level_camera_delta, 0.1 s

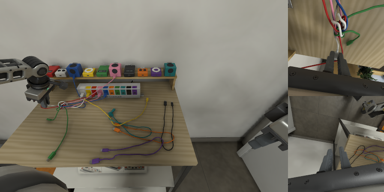R 300 310 165, -8 98 16, -90 0 -44, 19. L -462 424 415, -34 94 4, -5 2 -100, 11. Base. Head 25 42. Camera 504, 0 67 74, 100 0 0

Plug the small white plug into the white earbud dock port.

R500499499500500500500 L492507488497498501489
